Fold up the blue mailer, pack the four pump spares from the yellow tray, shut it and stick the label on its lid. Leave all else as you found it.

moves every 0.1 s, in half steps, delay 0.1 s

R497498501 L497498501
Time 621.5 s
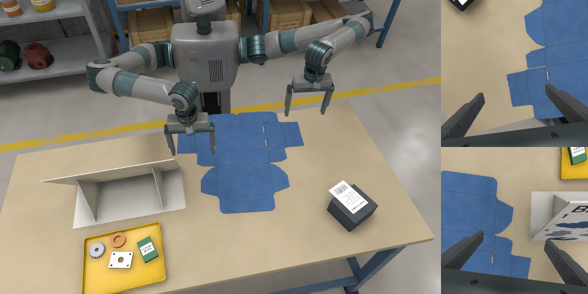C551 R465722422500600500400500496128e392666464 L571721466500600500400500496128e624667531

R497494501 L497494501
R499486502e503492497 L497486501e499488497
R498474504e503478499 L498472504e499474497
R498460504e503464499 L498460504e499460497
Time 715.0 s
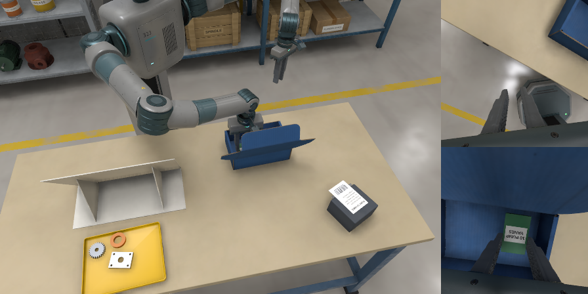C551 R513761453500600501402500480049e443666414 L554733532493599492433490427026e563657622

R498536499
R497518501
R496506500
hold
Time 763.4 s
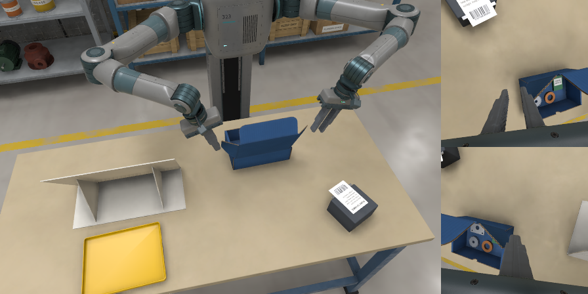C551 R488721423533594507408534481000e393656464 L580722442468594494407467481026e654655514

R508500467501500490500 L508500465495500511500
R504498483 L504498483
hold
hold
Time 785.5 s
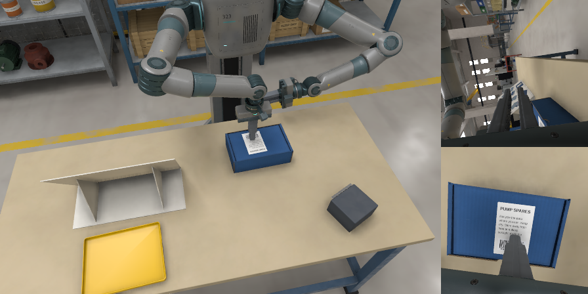C551 R521747460500600500402500481000e440655448 L522733497403512480512599502014e662694537

R493516529e508506499
R496522515
R496516504
hold
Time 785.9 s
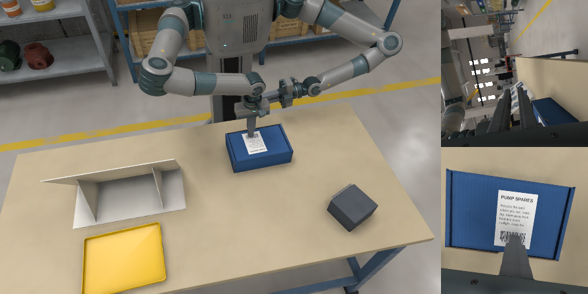C551 R520749464500600499402500481000e441655448 L522733497403512480512599502014e662694537

R498506502
hold
hold
R498498502500500502540 L498496500500500498536
R498486502500500502540 L498494500
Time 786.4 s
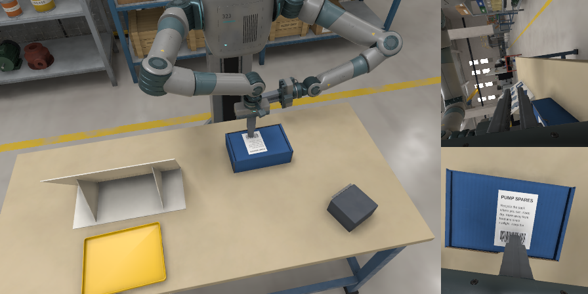C551 R520749464500600499402500481000e441655448 L522733497403512480512599502014e662694537

R500466502500500500540 L498488502
R498444502502500498511 L498484502
R474430501502500496500 L498482502
R446426500501500494500 L496480502
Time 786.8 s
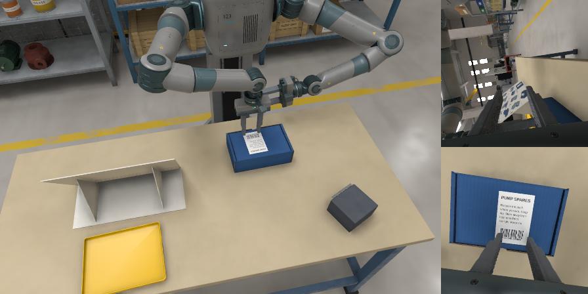C551 R519741464501600500402500481050e439650448 L523731497403513480512599502050e663693537

R424426501503500492500 L496480502
R418428502503500490500e383466532 L496480502
R420430501503500490500e386470538 L498482502
R426432503503500492500e396472540 L498482502
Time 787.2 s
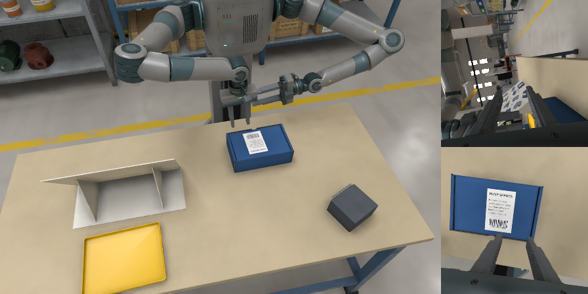C551 R507730464506600501402506481050e424645452 L522728497403513480513599502050e663691537

R442446501501500494500e422478535 L498486502
R460462501502500496500e446490524 L498490502
R478480503e473496513
hold
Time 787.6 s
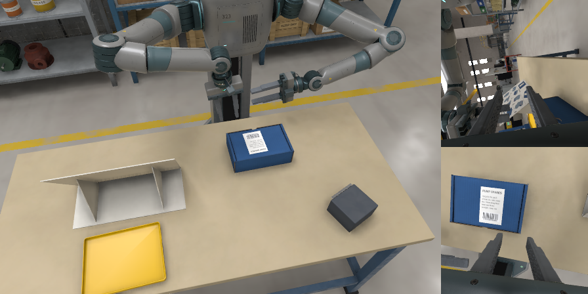C551 R498721464510599501402510481050e408641459 L522726497403513480513599502050e664690537

hold
hold
hold
L498498502
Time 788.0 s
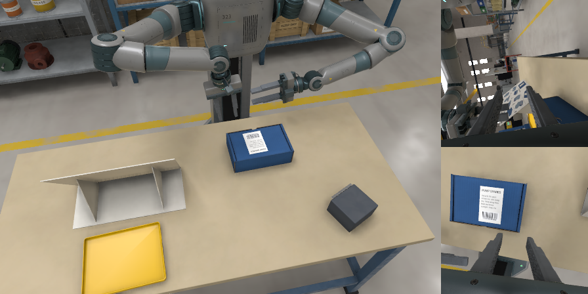C551 R497720464510599502402510481050e406641459 L522726497403513480512599502050e664690537

hold
hold
hold
hold
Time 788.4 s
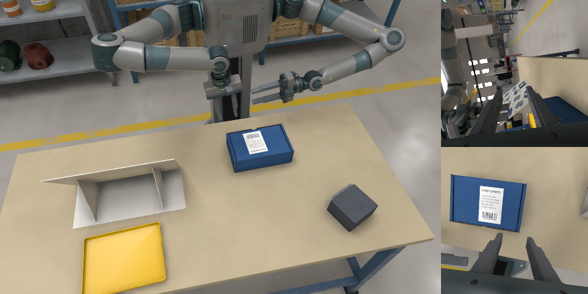C551 R497720464510599502402510481050e406640459 L522726497403513480512599502050e664690537

hold
hold
hold
hold
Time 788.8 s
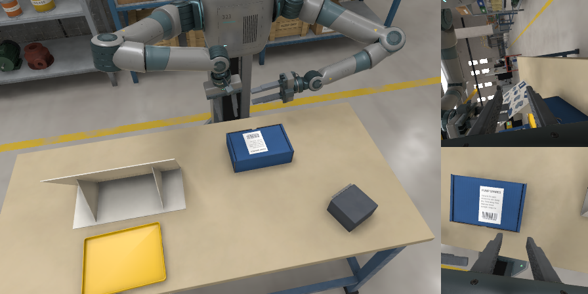C551 R497720464510599502402510481050e406640459 L522726497403513480512599502050e664690537

done
